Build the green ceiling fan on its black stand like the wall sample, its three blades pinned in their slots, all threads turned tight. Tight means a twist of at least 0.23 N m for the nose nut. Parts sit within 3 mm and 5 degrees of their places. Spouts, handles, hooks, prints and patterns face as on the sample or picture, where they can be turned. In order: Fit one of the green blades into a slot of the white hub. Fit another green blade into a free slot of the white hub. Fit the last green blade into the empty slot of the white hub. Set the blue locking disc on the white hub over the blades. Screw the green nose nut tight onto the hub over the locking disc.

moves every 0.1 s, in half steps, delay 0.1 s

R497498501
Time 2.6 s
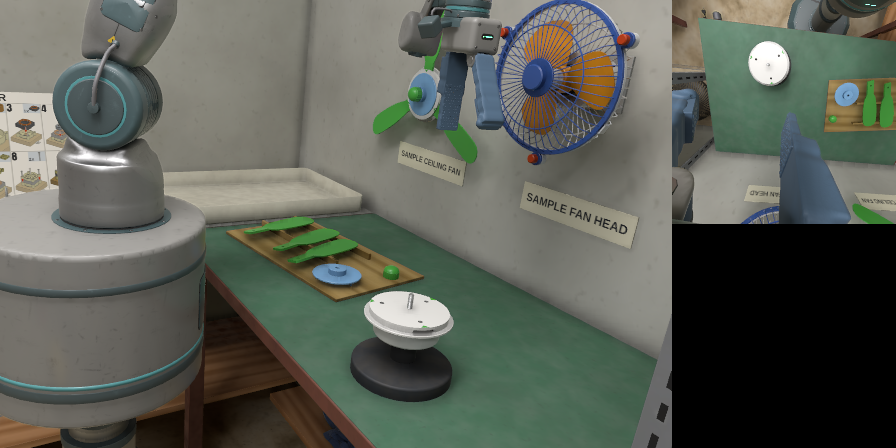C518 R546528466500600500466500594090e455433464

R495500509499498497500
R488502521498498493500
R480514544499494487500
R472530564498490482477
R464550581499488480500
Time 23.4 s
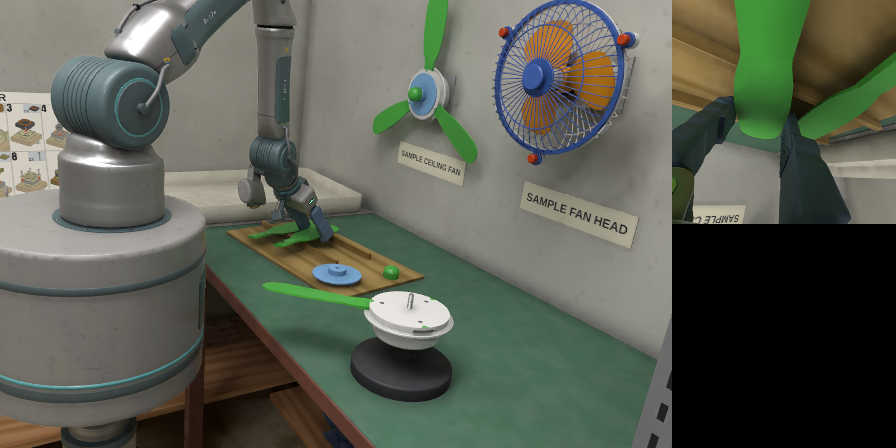C518 R495609580533579552422492562057e462462528

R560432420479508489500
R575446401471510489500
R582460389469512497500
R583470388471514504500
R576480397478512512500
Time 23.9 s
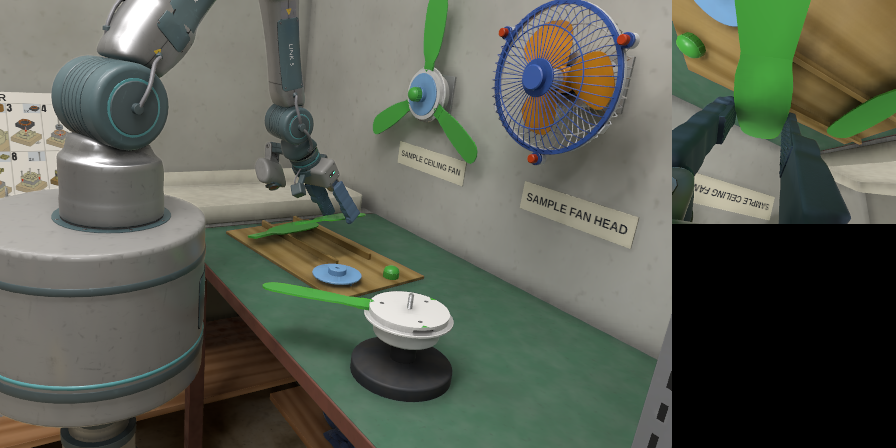C518 R510595560541584535426509566057e462451513

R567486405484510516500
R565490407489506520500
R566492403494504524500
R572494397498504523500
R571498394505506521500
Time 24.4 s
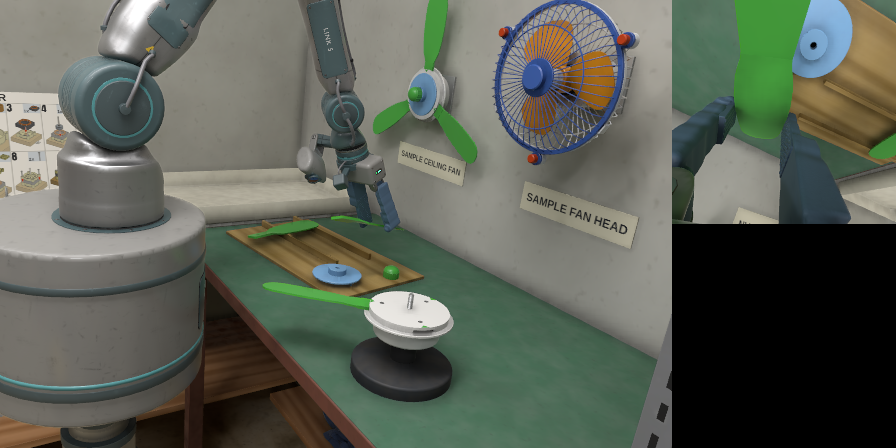C518 R531591533527594521429504570057e473447493

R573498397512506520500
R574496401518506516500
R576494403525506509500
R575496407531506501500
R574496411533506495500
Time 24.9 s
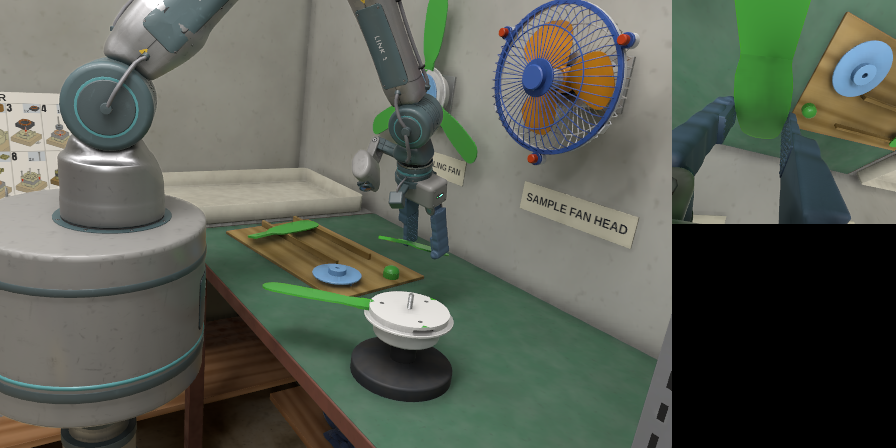C518 R551590507514592536433482573057e488453472

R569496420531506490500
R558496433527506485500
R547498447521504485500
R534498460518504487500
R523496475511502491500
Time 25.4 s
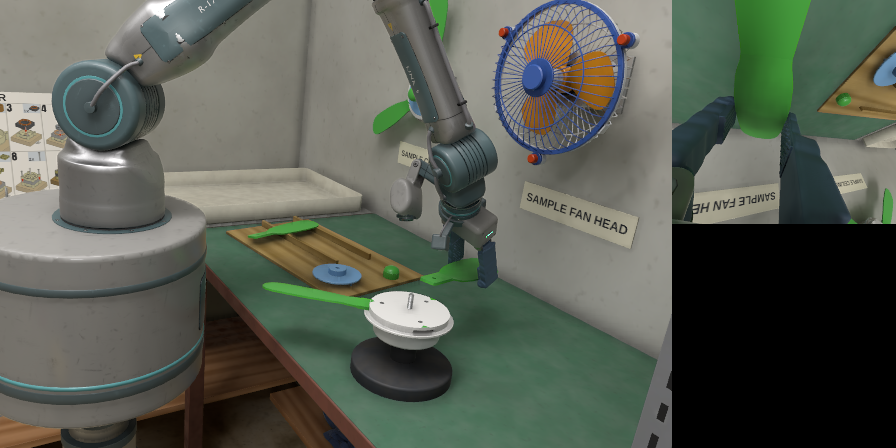C518 R567590488524579557434471569057e496462455

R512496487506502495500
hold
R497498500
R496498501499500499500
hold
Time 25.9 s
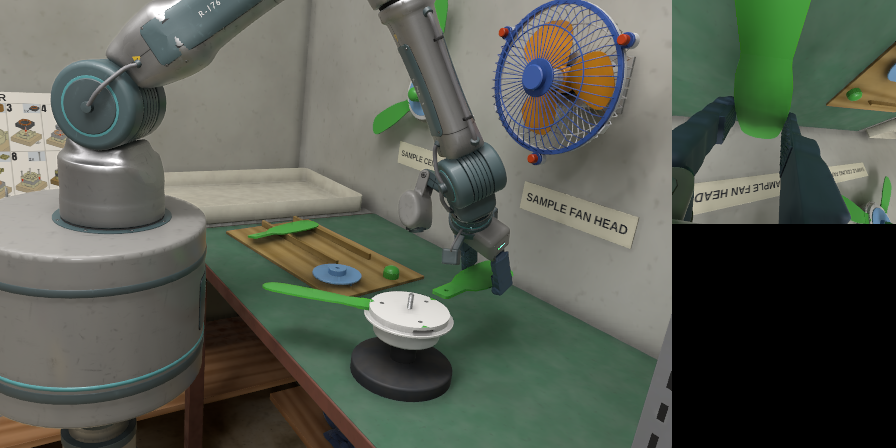C518 R570590485528576559434470569057e497463454

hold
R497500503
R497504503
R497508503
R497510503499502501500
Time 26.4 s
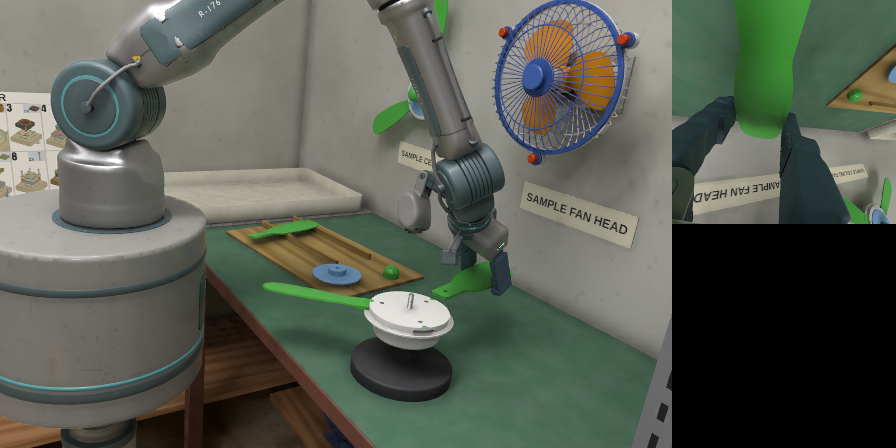C518 R570591485528576559434470569057e497463454

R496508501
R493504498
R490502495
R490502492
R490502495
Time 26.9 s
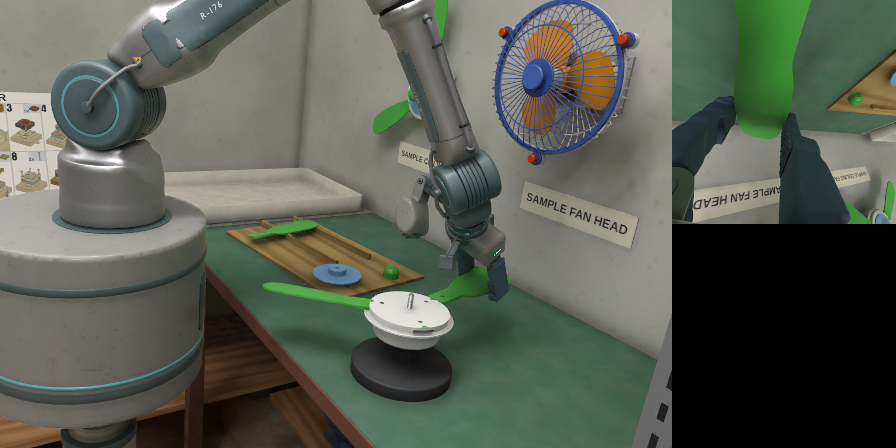C518 R569593485528576559435470570057e498464453

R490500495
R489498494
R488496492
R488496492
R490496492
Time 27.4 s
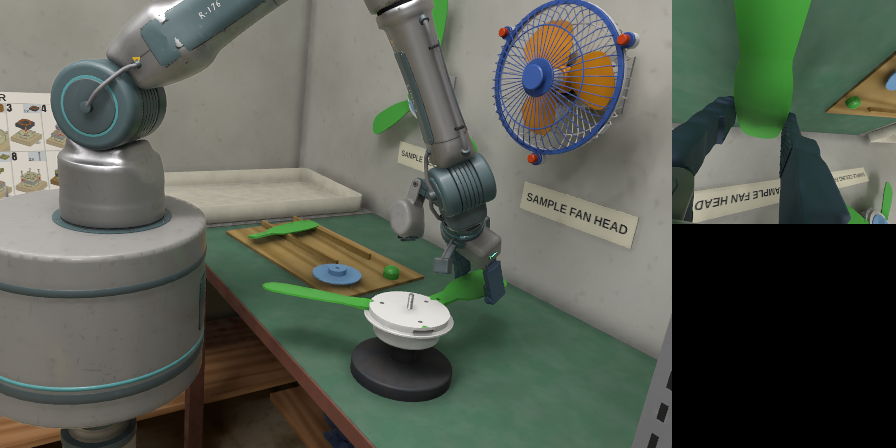C518 R566593483528576559435470570057e497463452

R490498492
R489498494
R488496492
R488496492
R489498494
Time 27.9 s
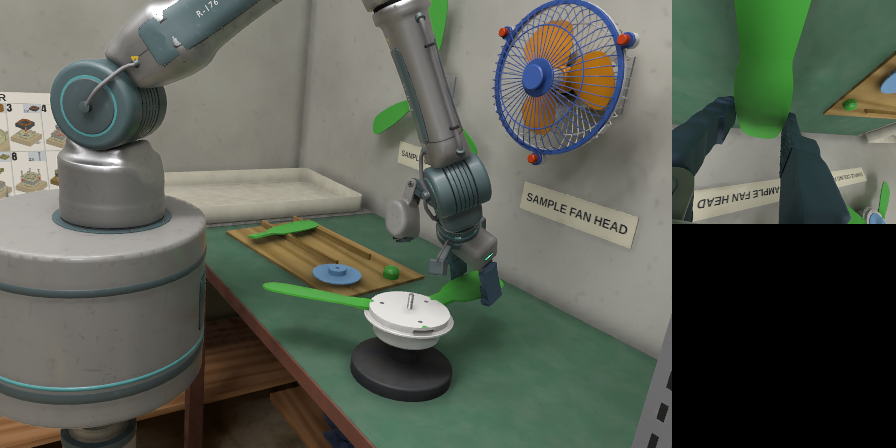C518 R564593480528576559435470570057e496462451

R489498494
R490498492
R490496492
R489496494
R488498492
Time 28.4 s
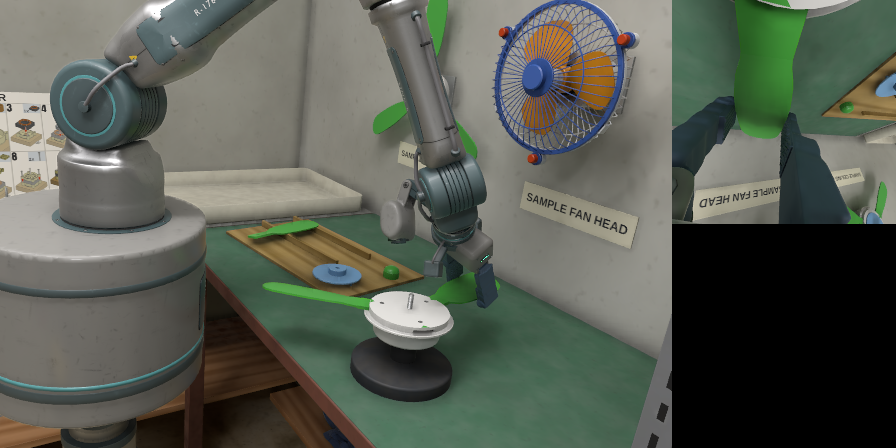C518 R562593478528576559435470570057e495462449

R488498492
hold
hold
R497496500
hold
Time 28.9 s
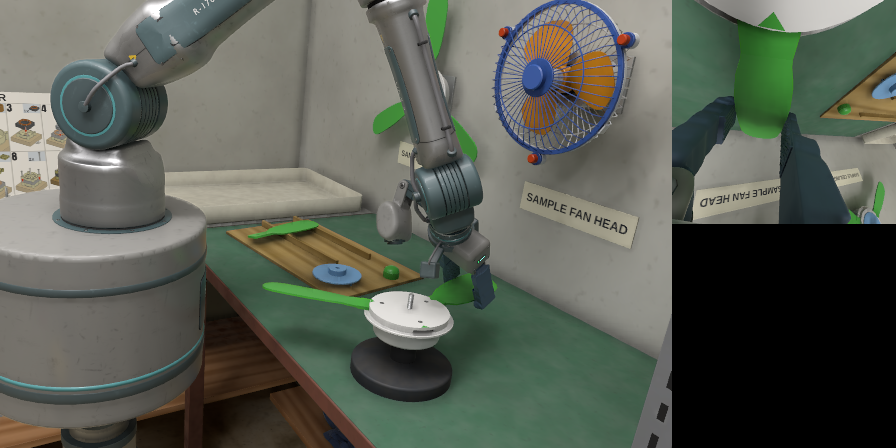C518 R561593477528576559434470569057e495461449

hold
hold
R499498501500500500500
hold
hold
hold
R496496501500500500511
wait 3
R499498501
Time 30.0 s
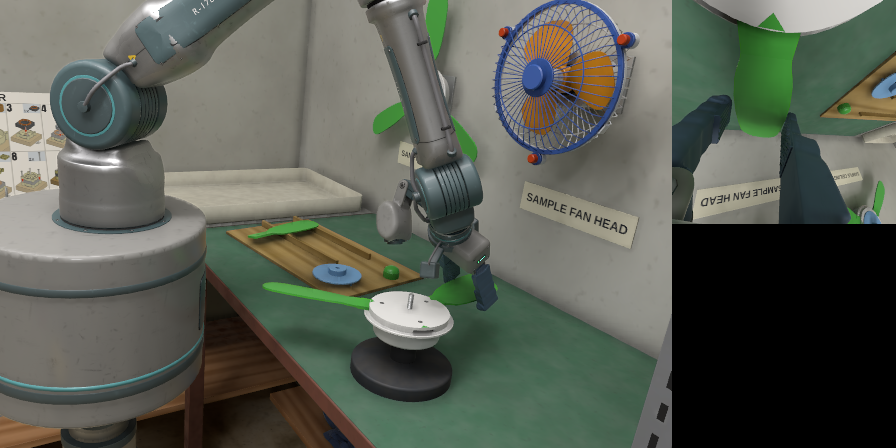C518 R561593477528576559435470569068e495461449

hold
hold
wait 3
R496496504
hold
hold
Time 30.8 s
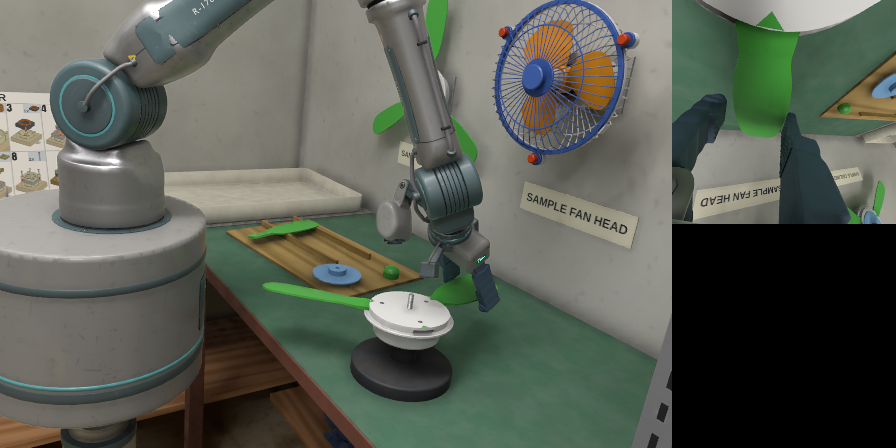C518 R561593478528576559435470569068e495461449

R497498503
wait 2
R497484500
R496466498
R488442508497500500500
R480426526490500501500
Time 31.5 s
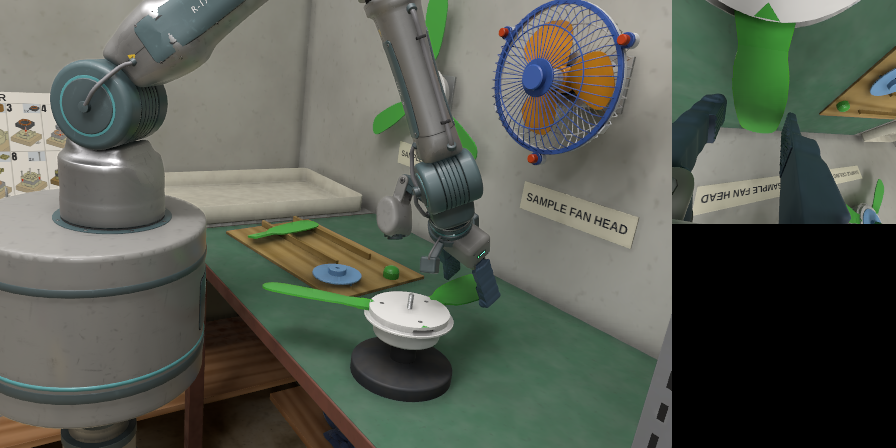C518 R561589478528576559435470570068e491457450

R460436560484500506500
R438462592480500513500
R423488609477498516500
R421500612477496513500
R420508610478496509500
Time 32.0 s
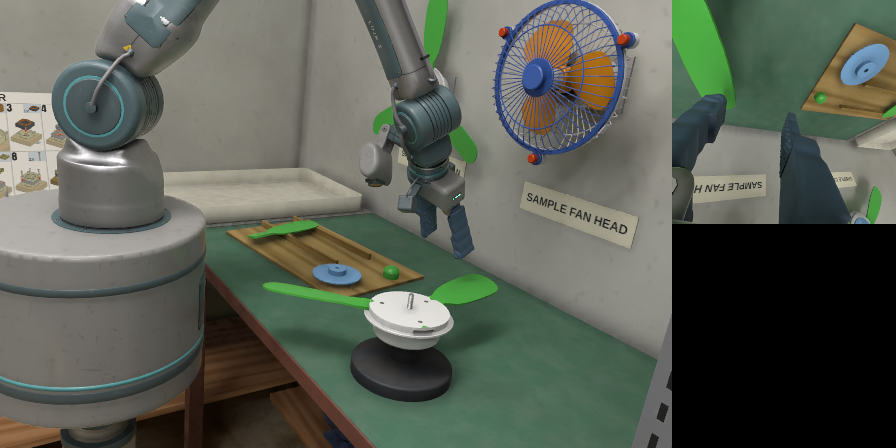C518 R547578498521587545437477574068e476444468

R421512612479496506500
R421514612480494502500
R423516611484492498500
R422520610489494494500
R422522610492496491500
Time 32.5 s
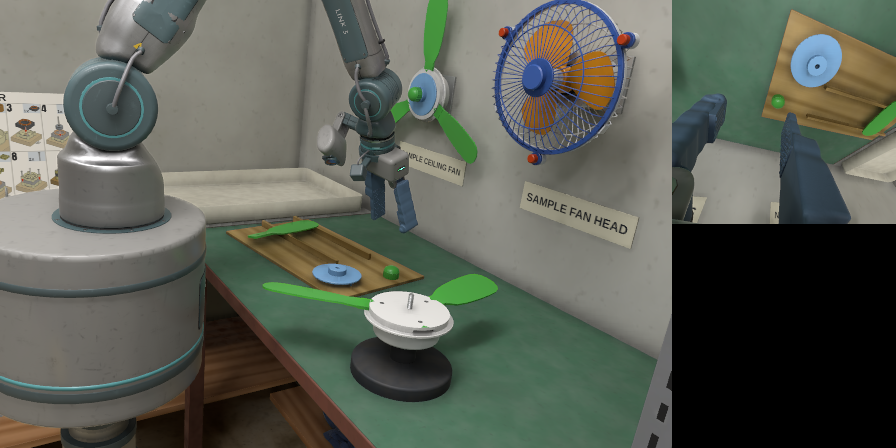C518 R527583528517594529434489574068e467442488

R425520612495496489500
R427520611499496487500
R429520610504496487500
R431520609507498487500
R433518611508498486500
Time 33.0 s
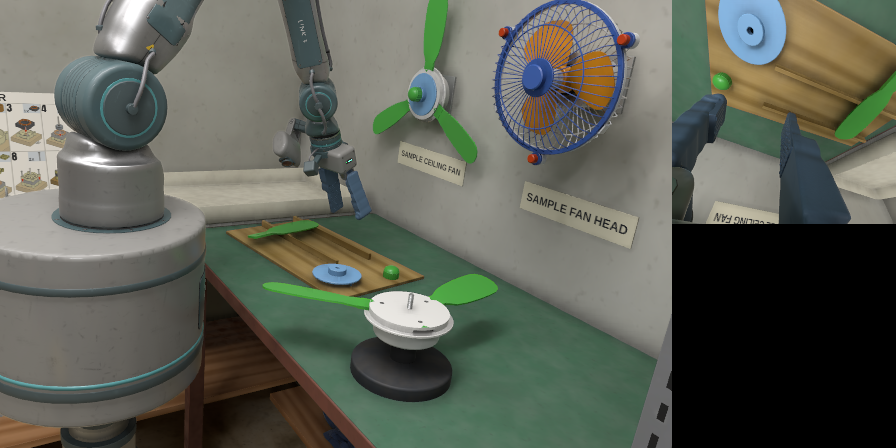C518 R508590557527592527431499572068e458446508

R432518612511498486500
R434518611514498489500
R435520607517498491500
R439520600520496494500
R444520591521496496500
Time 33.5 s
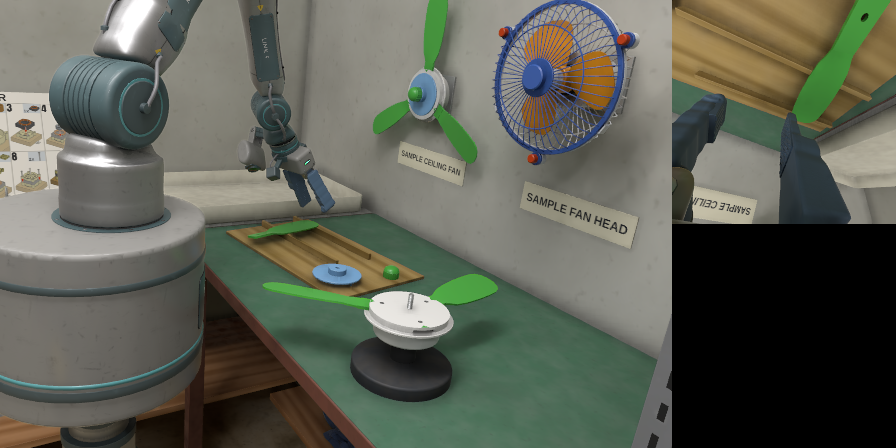C518 R490596585537585537429500571068e448455527

R454516573520498497500
R463512557516498499500
R475508540511498500500
R485504525508500500500
R494500511
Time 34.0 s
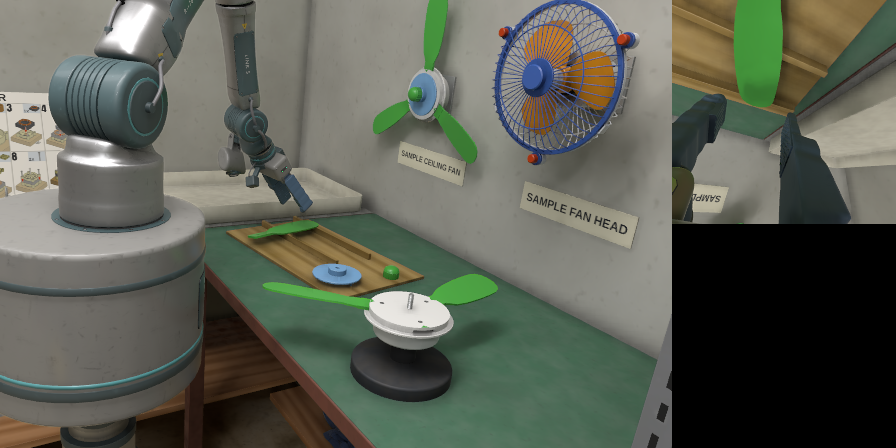C518 R479600602538579548428492569068e443461536

R497498503
hold
hold
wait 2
R500498494
R502498493
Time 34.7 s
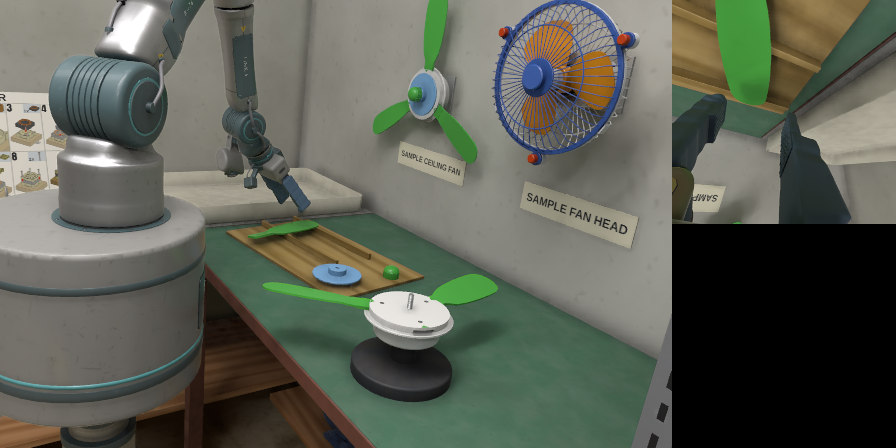C518 R479601603538578549428491569068e443462536

hold
hold
hold
R505492485
R510490472
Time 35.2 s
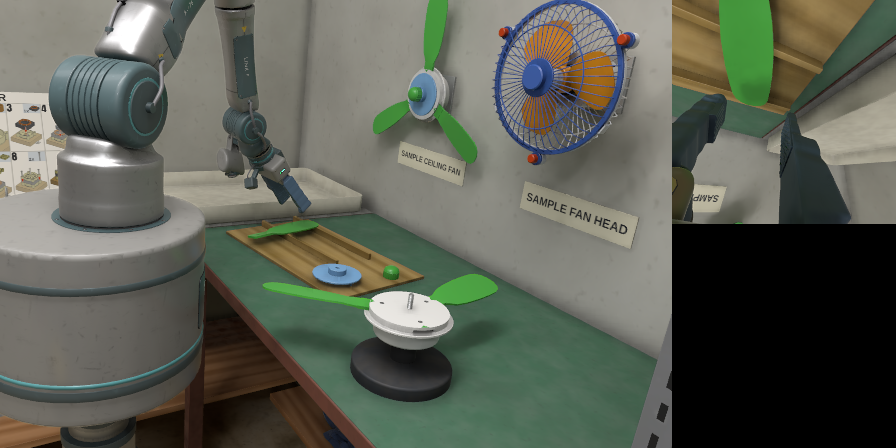C518 R480601602538578549428491569068e443461535

R513506469501500501500
R510530475
R505542485
R502538493
R500524497
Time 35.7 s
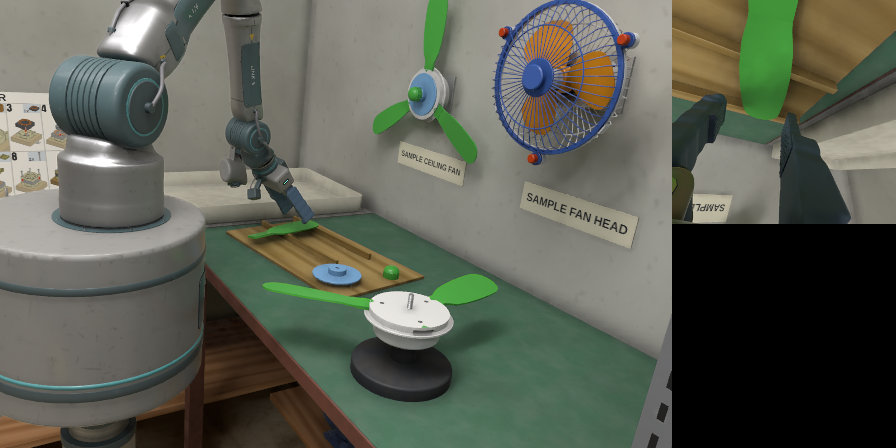C518 R482608597537579549428490569068e447465538

R500512497
R499504499
hold
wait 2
R499498496
R499504496
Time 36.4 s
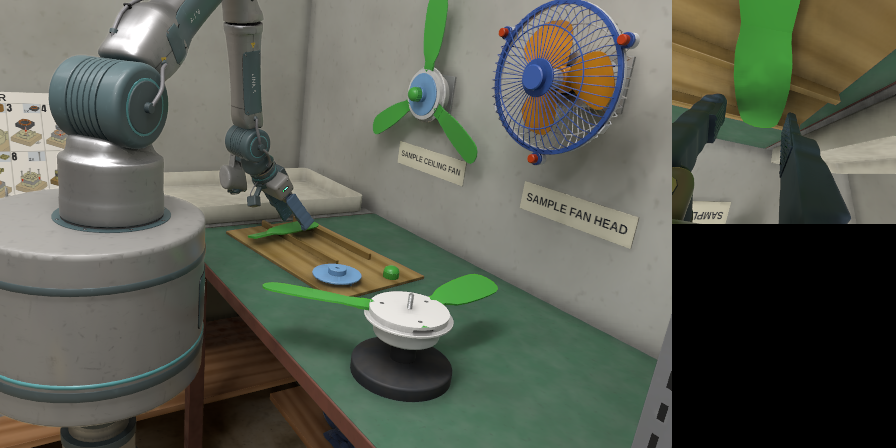C518 R482610597537579549428491569068e448467539

R500508497
R499510499
R499508499
R499508499
R499506499
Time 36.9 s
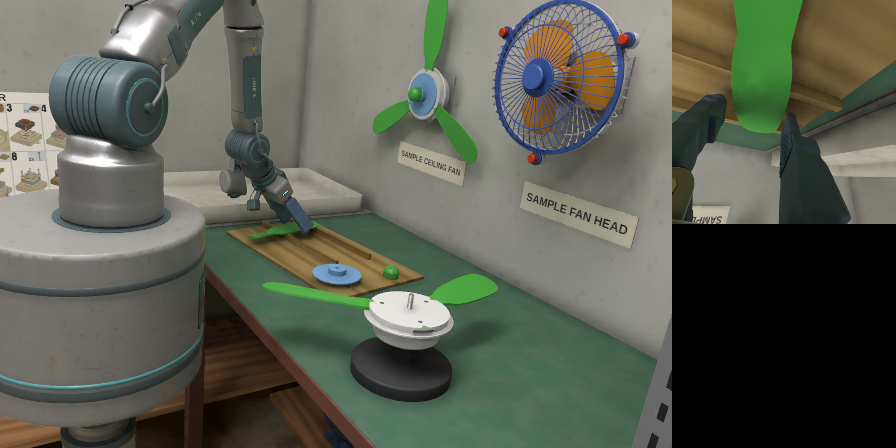C518 R482613597537579549428491569068e449470541

R499504499
hold
hold
R500496497500500500480
R502496496
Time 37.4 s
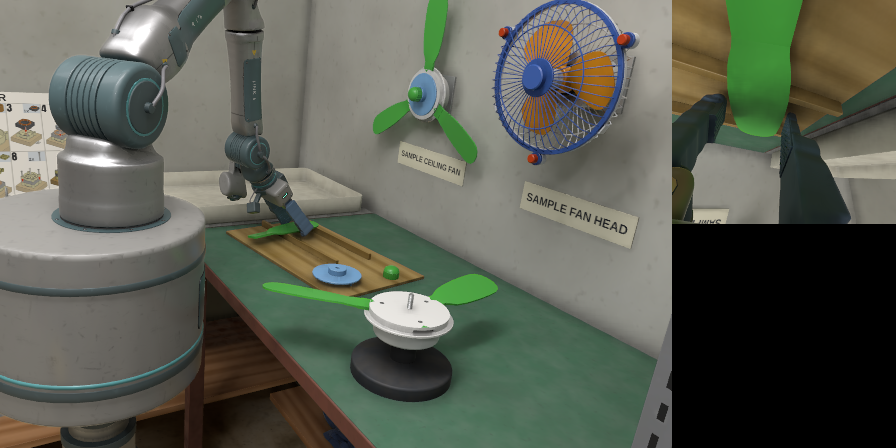C518 R482614597537579549428491569068e449470541

hold
R500498494
hold
hold
hold
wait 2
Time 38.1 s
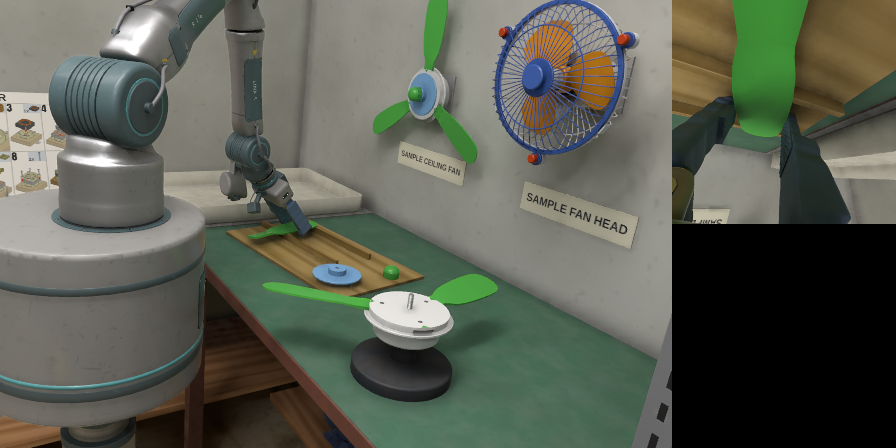C518 R482614597537579549428491569057e449470541

R499480499
R503462494
R517440474500508500500
R534430448501518501500
R550430422503526500500
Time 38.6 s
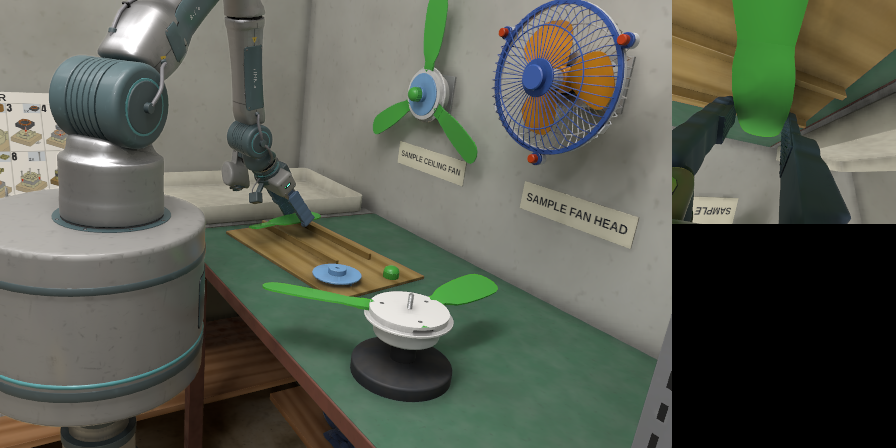C518 R486603592540579547433490573057e449461533

R561438403501532501500
R568448394501536501500
R568454388503538502500
R565460385503538499500
R562464381503540499500
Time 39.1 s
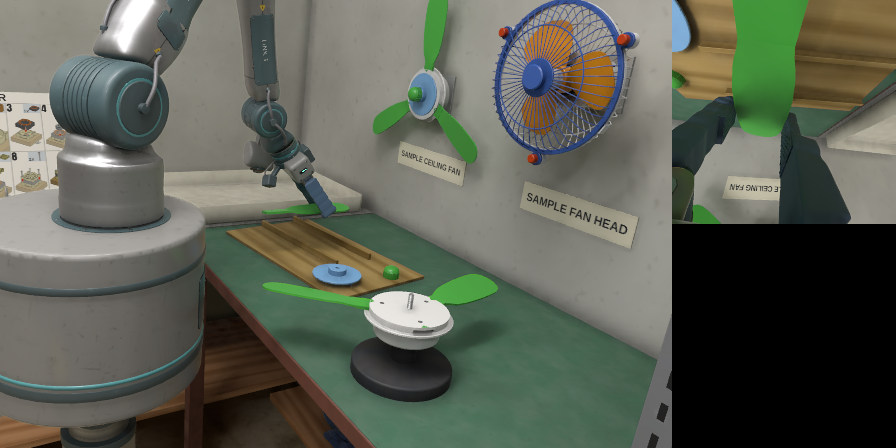C518 R503590565551578536458486590057e453448516

R561468378503540499500
R562470378502540501500
R559472377502540501500
R557474377502540499500
R555476375502540498500
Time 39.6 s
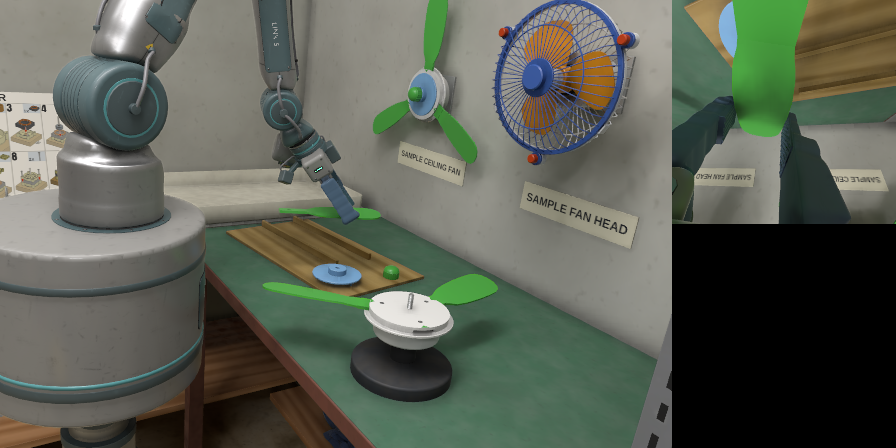C518 R517583537559578521488483598057e457443503

R554478372502540498500
R551478371502540498500
R550480370502540498500
R548482371502540498500
R545486369504540497500
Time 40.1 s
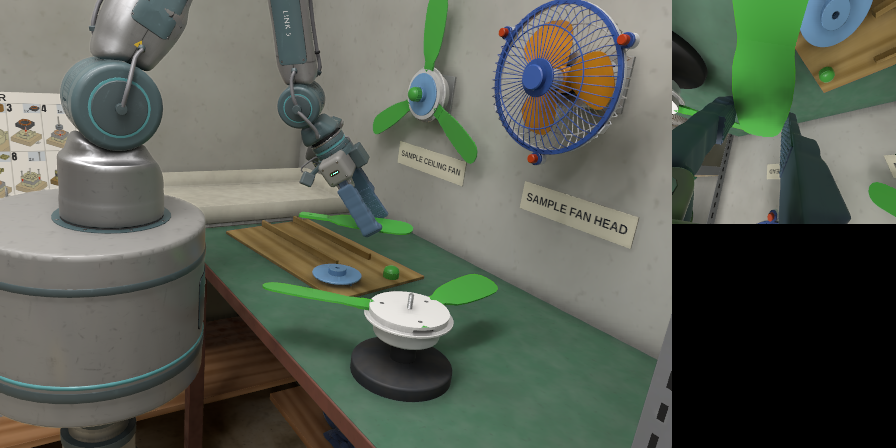C518 R531578504563578502522480596057e460439487

R544486368504540497500
R542488368501540498500
R541490369501540497500
R539492368501540497500
R535494367501540497500
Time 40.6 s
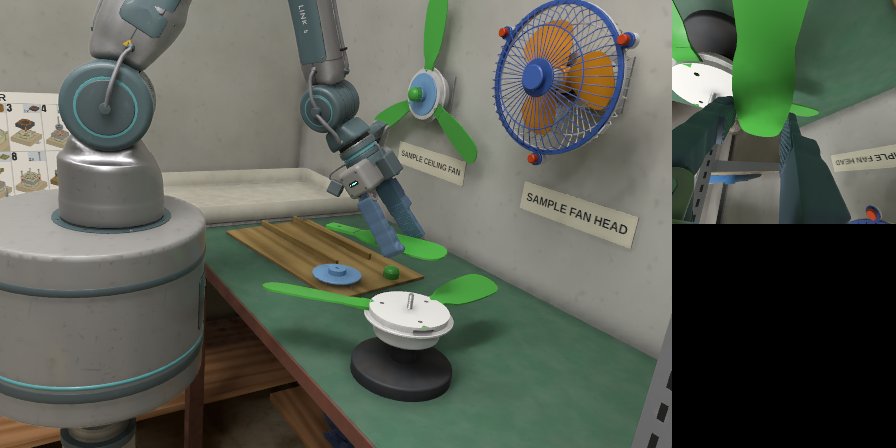C518 R542575470561577483553476582057e464438474

R534494367501540497500
R534496367500540497500
R530500365500538497500
R526506366502538496500
R526508368501538496500
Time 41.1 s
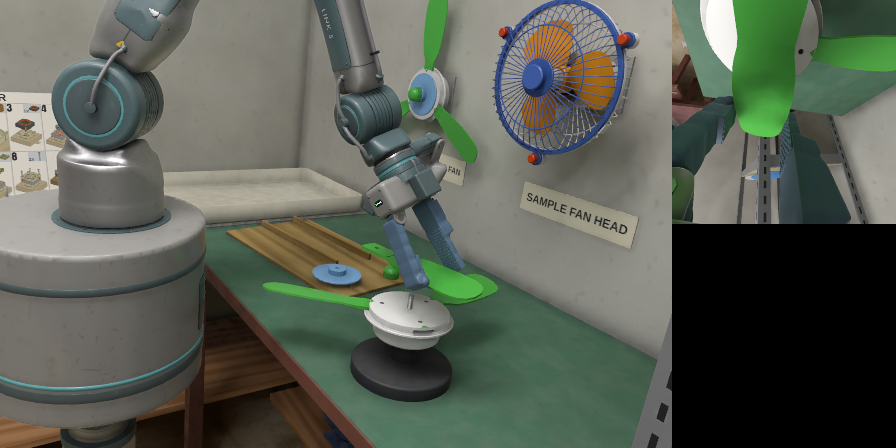C518 R552575431553576463579473556057e472441459

R523514369498538496500
R519520371498536496500
R516528383500532496500
R511534399499528497500
R507538426499522497500
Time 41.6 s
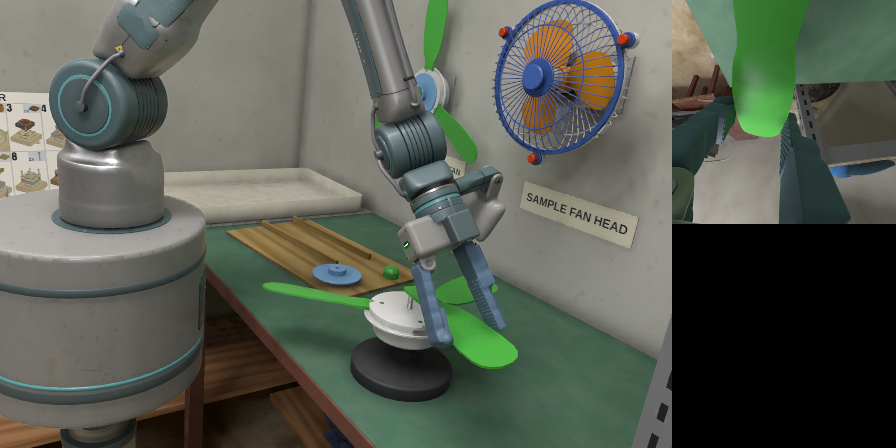C518 R557582400541576449591470530057e482450446

R504540450499514497500
R501534475499508497500
R499524491
R498510499
hold
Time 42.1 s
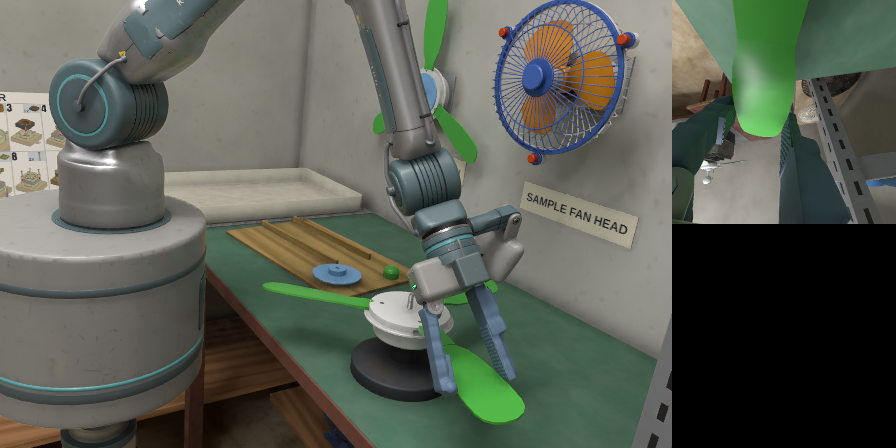C518 R557590393538575446592469523057e489457442

hold
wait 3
R497496503
R496496505
hold
hold
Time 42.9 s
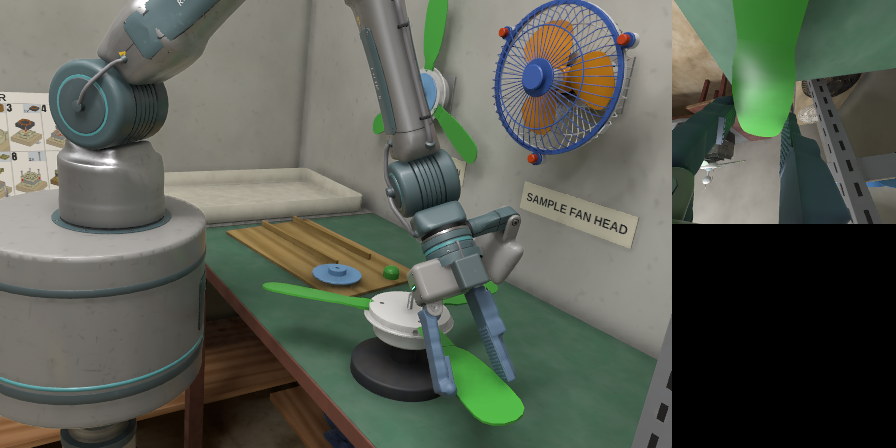C518 R557590393539575446592469523057e488457442

hold
R497500501
R497504501499502502500
R500506500
R500508500
R499508504502502501500
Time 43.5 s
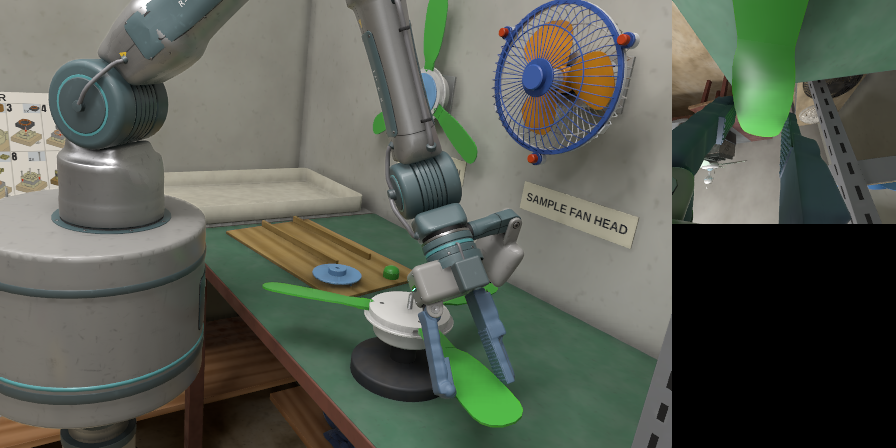C518 R558591393537575445593470522057e490458442

R496506507
R494504511500500500500
R494502511
R494500511
R494498511
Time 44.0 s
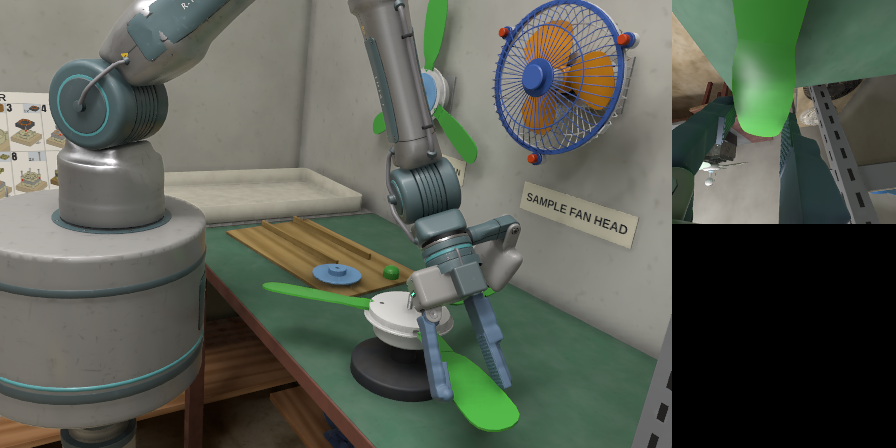C518 R557593395537575446593470522057e491459443

R494498513
R496496513
R496496511
R494496511
R494496513
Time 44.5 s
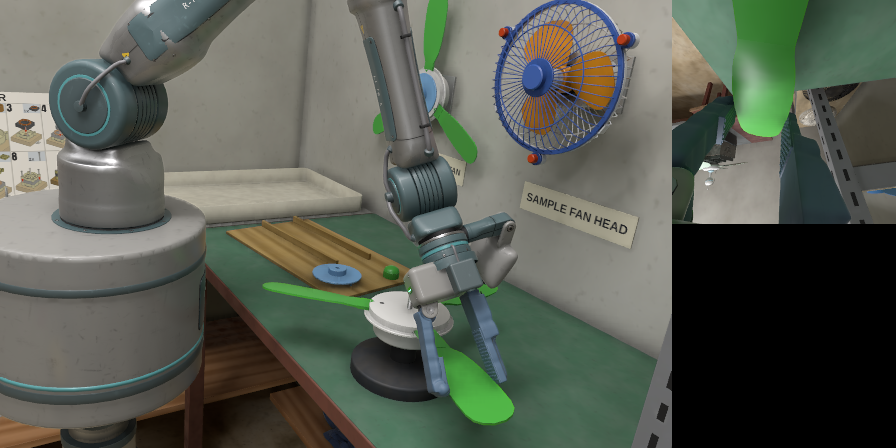C518 R557593397537575446593470522057e491458444

R494496513
R494498513
R494498513
R494498513
R494496513
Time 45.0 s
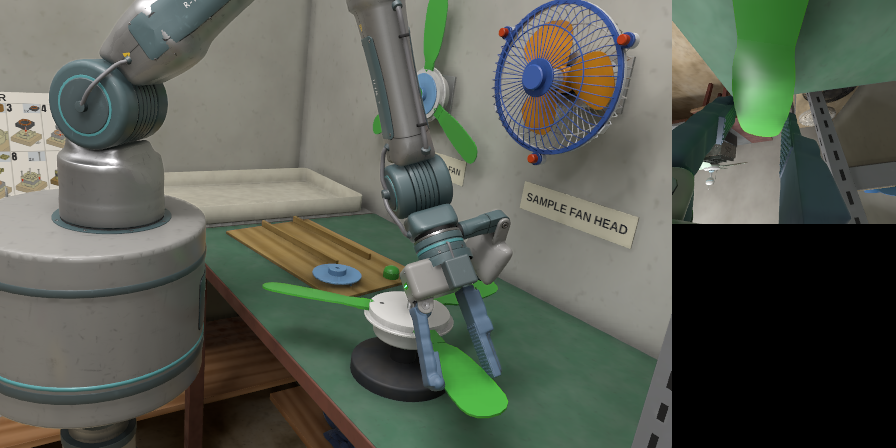C518 R556593401537575446593470522057e491458446

R494496513
R496498513
R496498513
R494496513
R494496511
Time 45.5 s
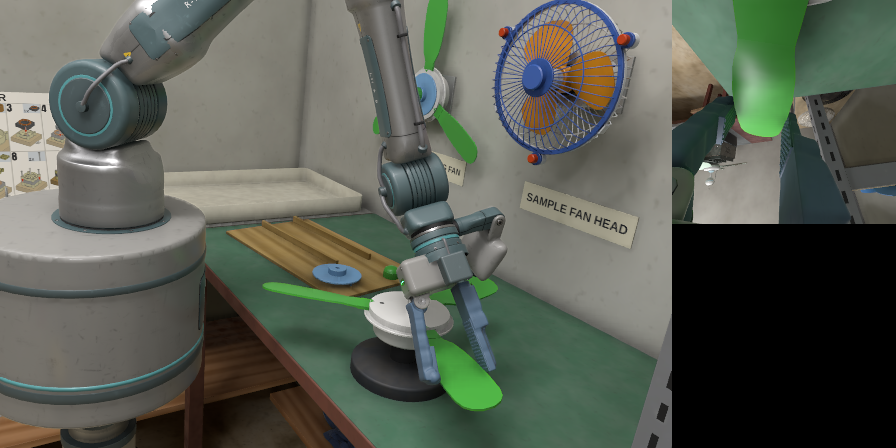C518 R555593404537575446593470522057e491457448

R496498507
hold
hold
R496496505
R497496501
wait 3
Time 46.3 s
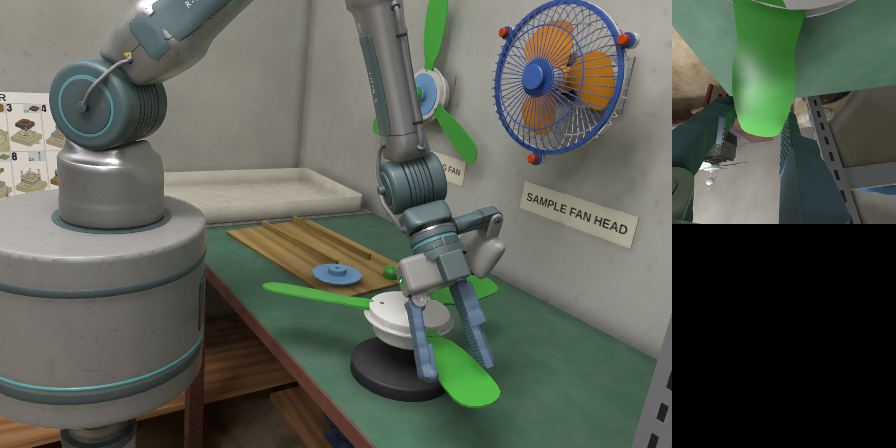C518 R555593404537575446593470522057e491457448

R497498501500500500500
hold
hold
hold
hold
R497496501500500500511
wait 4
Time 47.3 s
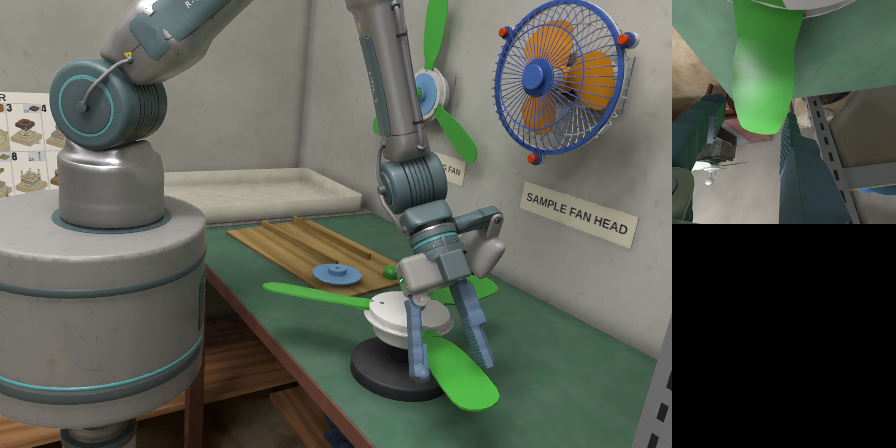C518 R555593404537575446593471522068e491457448

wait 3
R497482503
R493464508501500498500
R485444520504500495500
R477438539509498490480
R470448570517494487500
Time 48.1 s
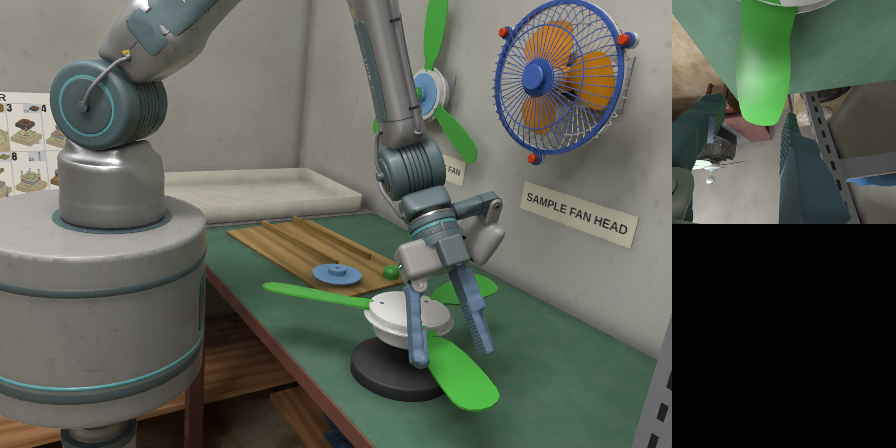C518 R553585407539575447592468522068e482449451

R466466598526490486500
R467480613530490488500
R466488616532490491500
R468496617532490497500
R467500619533490500500
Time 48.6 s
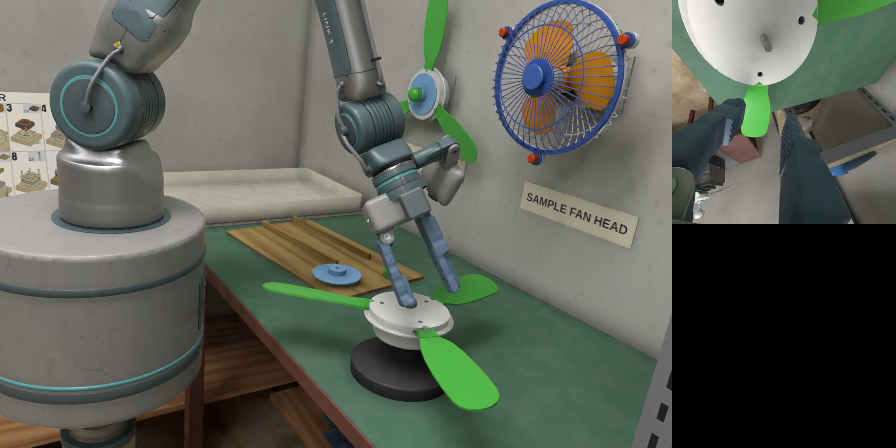C518 R545578433551581469586453520048e469440459

R467504620533490506500
R465506620533490511500
R466506620532494517500
R466510618529496521500
R465510618527498524500
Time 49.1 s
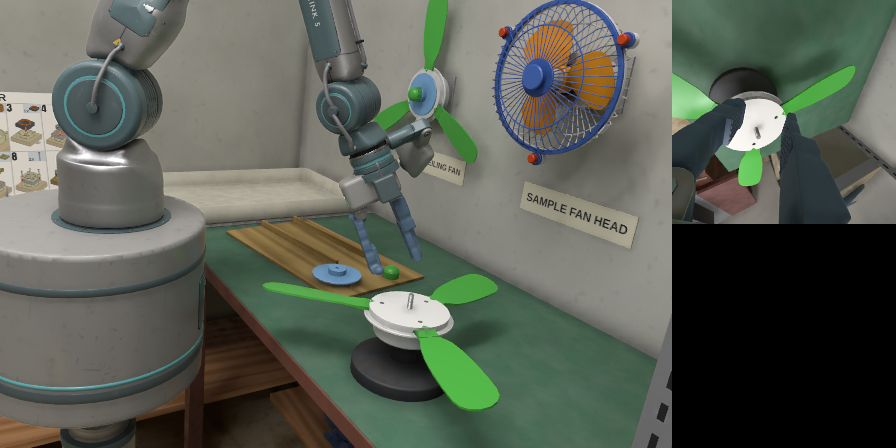C518 R537580464545589496589456512048e464437466

R466512618525498528500
R468510617522496530500
R467514615517494531500
R468518613508490527500
R468522609502488523500
